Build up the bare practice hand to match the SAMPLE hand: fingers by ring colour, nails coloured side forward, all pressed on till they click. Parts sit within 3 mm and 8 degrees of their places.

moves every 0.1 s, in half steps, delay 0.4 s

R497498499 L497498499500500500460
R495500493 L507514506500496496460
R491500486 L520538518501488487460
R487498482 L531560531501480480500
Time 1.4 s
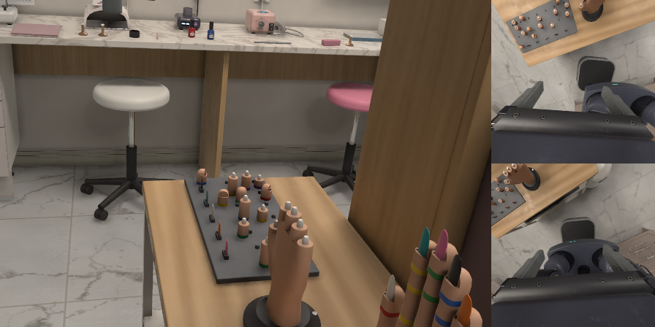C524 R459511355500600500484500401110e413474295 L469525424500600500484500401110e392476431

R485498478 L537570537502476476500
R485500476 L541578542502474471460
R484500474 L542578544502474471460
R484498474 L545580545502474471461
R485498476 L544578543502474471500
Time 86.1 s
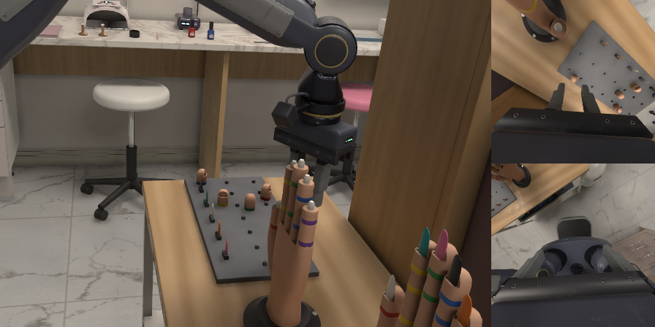C524 R452511343500600500484500401110e404473286 L533596436499600500434500575031e462506439

L497502499
hold
hold
hold
L499514498499500498500
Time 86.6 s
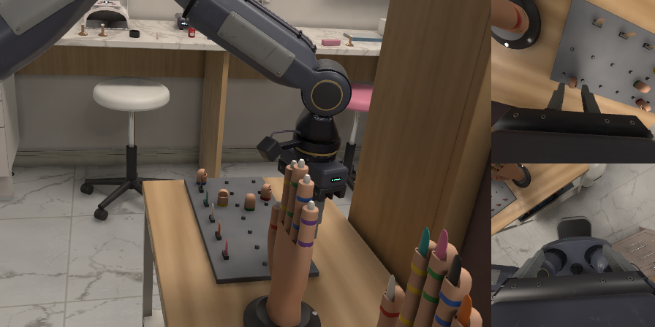C524 R452511343500600500484500401110e404473286 L533607438499600500450500586031e465510441

L499528496
L497530499
L497524499
L497516499
L499506498
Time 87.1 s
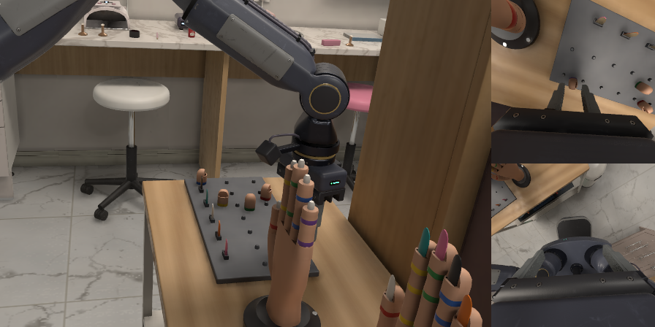C524 R452511343500600500484500401110e404473286 L533610438500600500449500586031e466512441

hold
hold
L497498499500500500469
hold
hold
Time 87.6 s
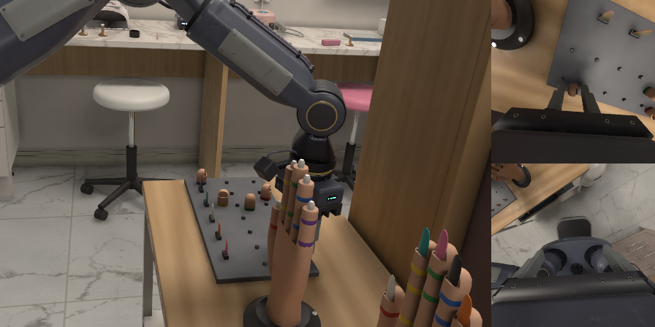C524 R452511343500600500484500401110e404473286 L533614438500600500449500586031e467514442

hold
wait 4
L499466496502492499500
L499432496502482499500
L497406493500470500500
L496398489500460500500
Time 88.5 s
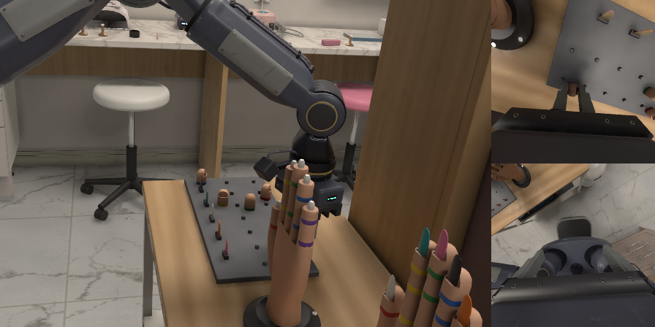C524 R452511343500600500484500401110e404473286 L533615438500600500449500586018e467514442

L495394481500456500500
L495394474500454500500
L493398464500454500500
L493402453500454500500
L492408443501454502500
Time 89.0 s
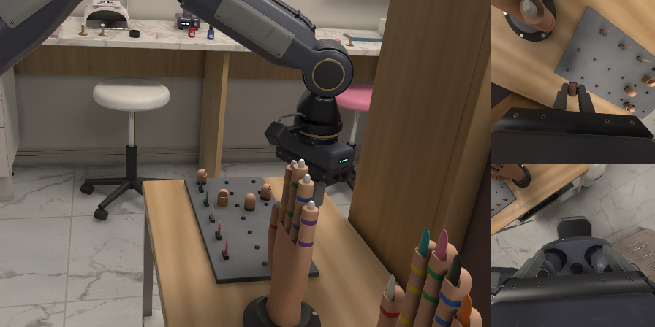C524 R452511343500600500484500401110e404473286 L533591435501600500426500567018e460502437

L490416433501454502500
L488428423500454500500
L487440415500456500500
L486452407500456500500
L485466403500456500500
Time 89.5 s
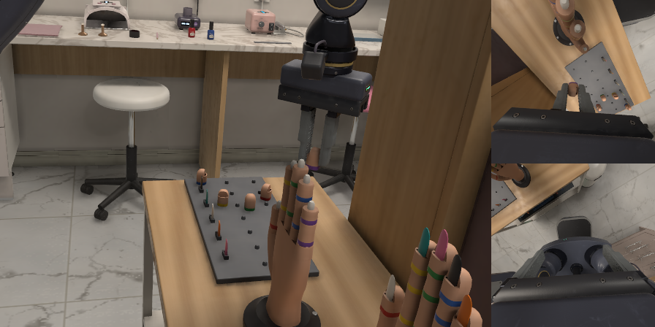C524 R452511343500600500484500401110e404473286 L532568424500600501406500534018e454492429

L486486405498456501500
L488506417498462501500
L492522445500474500500
L494532472500484500500
L497522493
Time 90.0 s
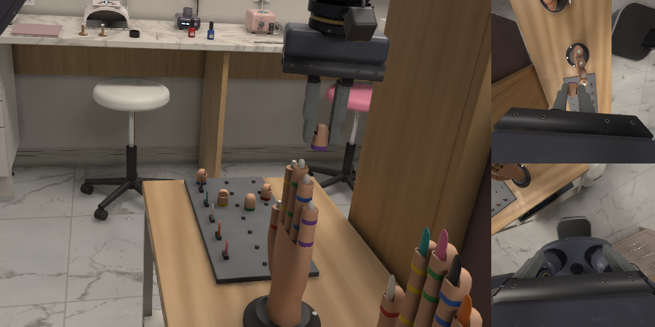C524 R452511343500600500484500401110e404473286 L528555397500600501401500488018e453488418

hold
hold
hold
L497510499
L497522499
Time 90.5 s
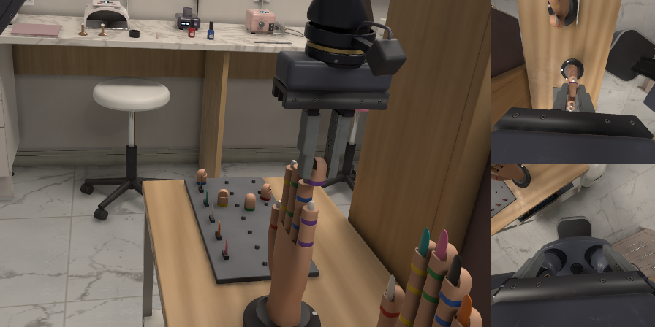C524 R452511343500600500484500401110e404473286 L528560389500600500403500474018e455488415

L498524501499500498500
L498520501
L498516501
L496516500
L497516499
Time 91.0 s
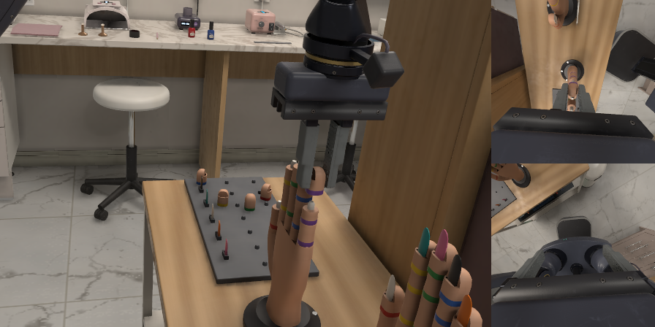C524 R452511343500600500484500401110e404473286 L528564389500600500403500474018e455489415

L498520501
L498526501
L498528501
L498522501
L498520501
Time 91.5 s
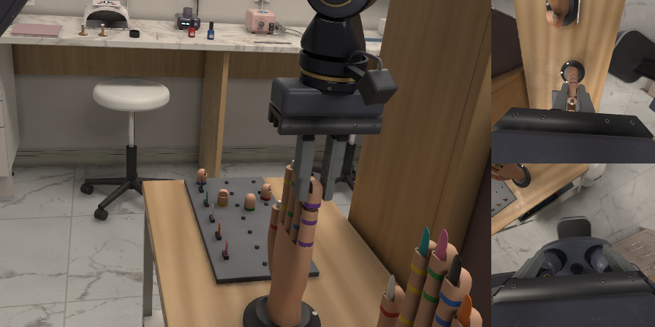C524 R452511343500600500484500401110e404473286 L527567389501600500403501475018e456489416

L498512501
L498504501
L498498501
L498494501
hold
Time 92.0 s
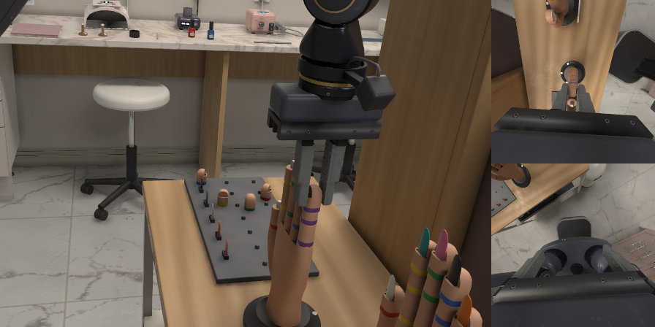C524 R452512343500600500484500401110e404473286 L527568389501600500403501474018e456489416

hold
L497498499
L497498499500500500500
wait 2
L498498501500500500510
L498498501500500500508
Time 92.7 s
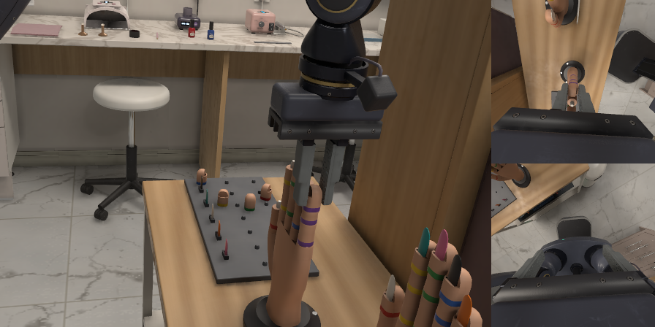C524 R452511343500600500484500401110e404473286 L527568389500600500403500475018e456489416

hold
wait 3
L497486499500498500505
L497456499500496500500
L497436510500488500500
L496440534500468500500
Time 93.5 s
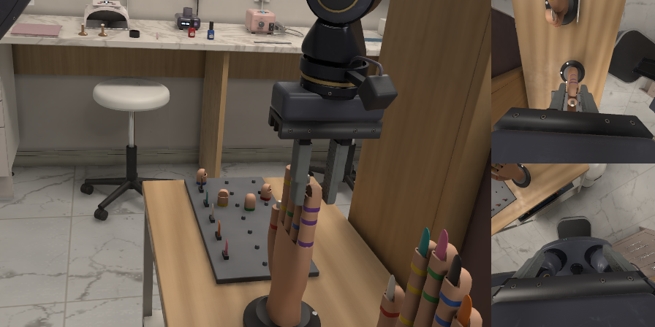C524 R452511343500600500484500401110e404473286 L527568389500600500403500474026e456489416

L494456562500450500500
L492482586500440500500
L492506597500436500500
L491520600500434500500
L491526600502432499500
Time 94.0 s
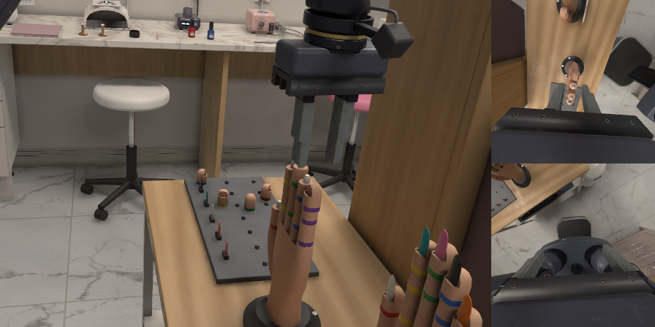C524 R452511343500600500484500401110e404473286 L527555397500600500412500453031e452486417

L491532600500434500500
L492536597500436500500
L491540595500434500500
L490544593501432502500
L491546591500434500500
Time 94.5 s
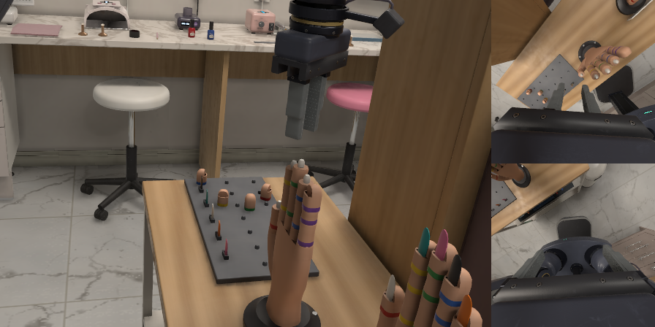C524 R452511343500600500484500401110e404473286 L525561424500600500456500410031e448486424

L492548593502434499500
L493550588502436499500
L492554586502434499500
L493558584500434500500
L492560582500434500500
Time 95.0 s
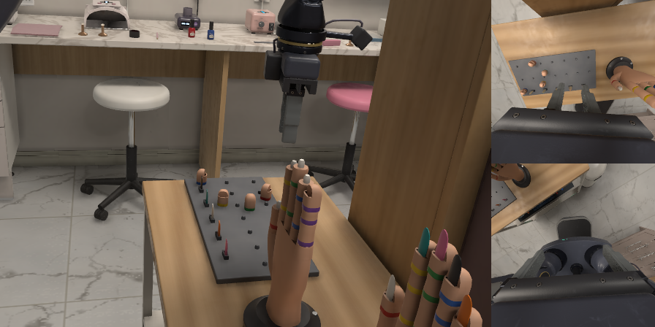C524 R452511343500600500484500401110e404473286 L523573449500600500517500401031e451490430

L492564576502436499500
L492568569502436499500
L495570555499442498500
L496566540499450498500
L497552520502468499500
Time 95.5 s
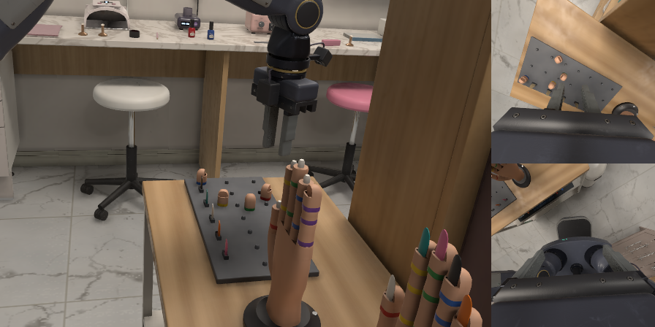C524 R452511343500600500484500401110e404473286 L521590473499600500572501431031e459500436

L498538505502482499500
L497518499502492499500
hold
hold
hold
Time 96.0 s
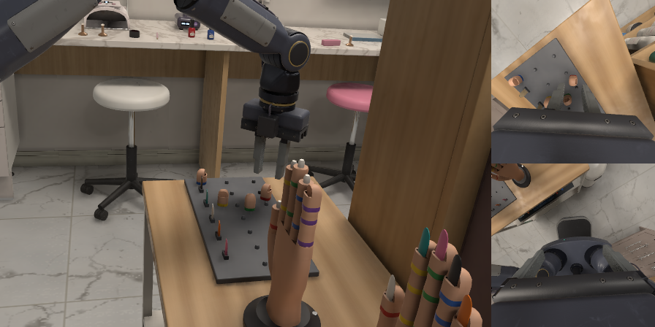C524 R452511343500600500484500401110e404473286 L521607482499600500593500464031e465510440

hold
L499514498500496500500
L499530498499494498500
L499532498499494498500
L497524499500498500500
L497514499
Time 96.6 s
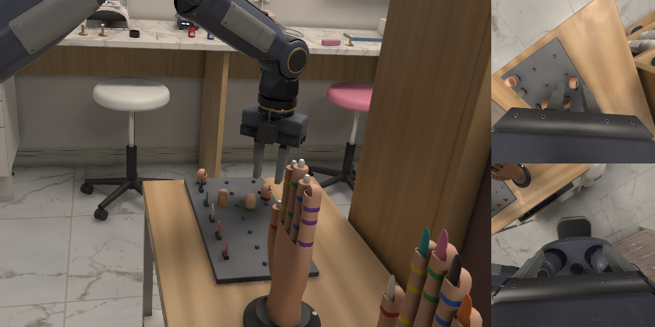C524 R452511343500600500484500401110e404473286 L521608482500600500594500465031e466511440

L499506498
L499500498
hold
L497498499500500500469
hold
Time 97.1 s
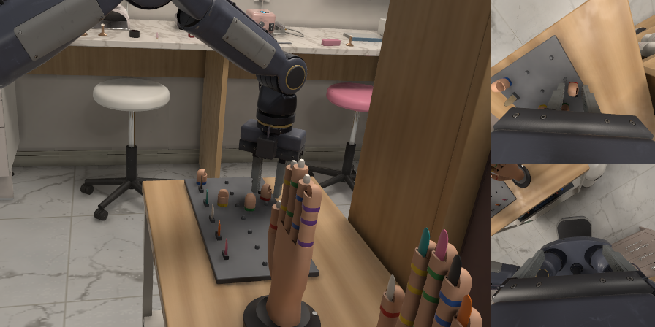C524 R452511343500600500484500401110e404473286 L521614482500600500595500467031e468514441

hold
hold
hold
hold
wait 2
L498468490500514500500
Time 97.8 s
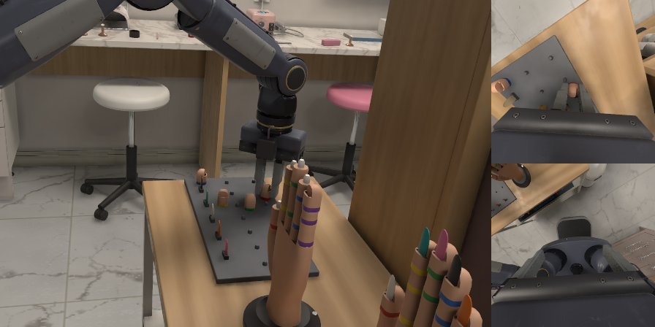C524 R452511343500600500484500401110e404473286 L521615482500600500595500467018e468515441

L497438482500530500500
L497426465499548498500
L496430450500562500500
L499432441500568500500
L498432439500570500500
L498434437500570500500
L497436435500570500500
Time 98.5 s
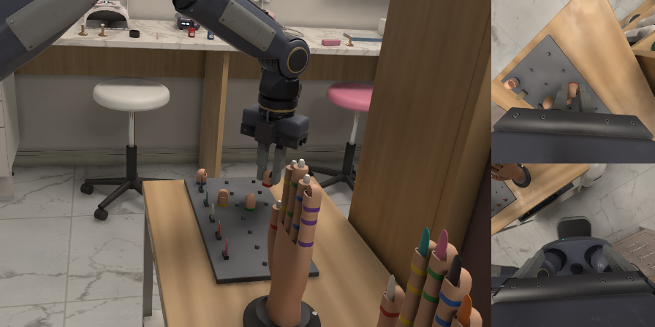C524 R452511343500600500484500401110e404473286 L521602477501600500582499442018e462504438

L497438435500570500500
L497436430501572502500
L497440430501568502500
L497442430500568500500
L497442430500570500500
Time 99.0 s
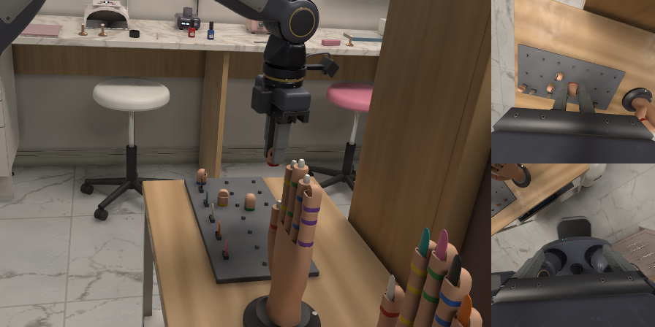C524 R452511343500600500484500401110e404473286 L521583458501600500522500402018e453493433

L499442428500572500500
L497446424498570501500
L497450424498568501500
L498454422500570500500
L498462422500570500500
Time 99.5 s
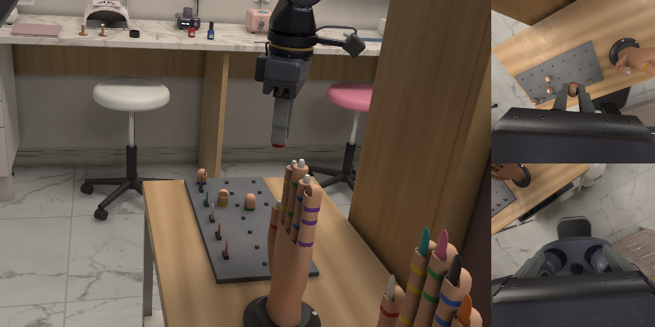C524 R452511343500600500484500401110e404473286 L521568439500600500457500410018e446486430

L497486429500564500500
L496512438500558500500
L497544463500540500500
L498568484500524500500
L499566496
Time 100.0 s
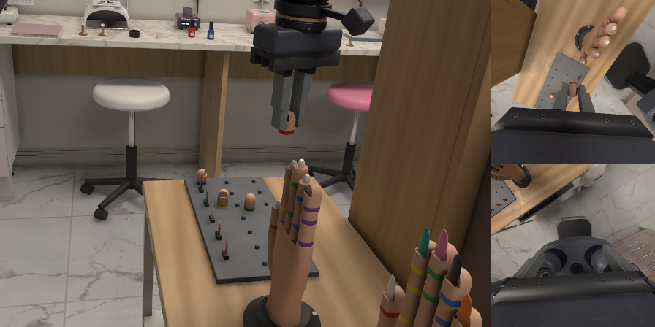C524 R452511343500600500484500401110e404473286 L521558420500600500414500449018e444484426

L497548499499502498500
L496526500
hold
hold
L500510500
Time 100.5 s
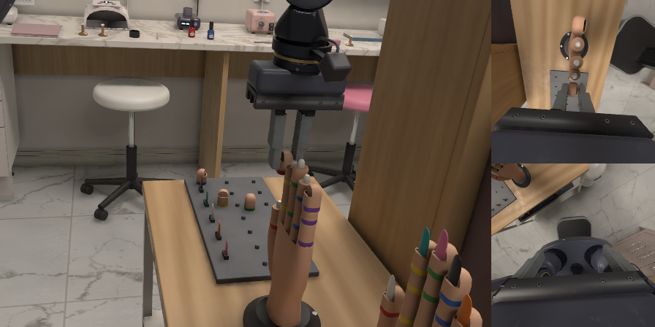C524 R452512343500600500484500401110e404473286 L521571413499600500403499474018e448487426

L500524500
L500526500
L498520501
L498516501
L497516499
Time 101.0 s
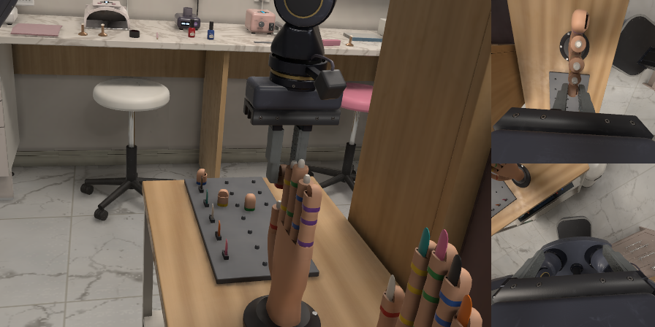C524 R452511343500600500484500401110e404473286 L521575413500600500403500474018e450488427

L498516501
L500520500
L500524500
L500526500
L498522501
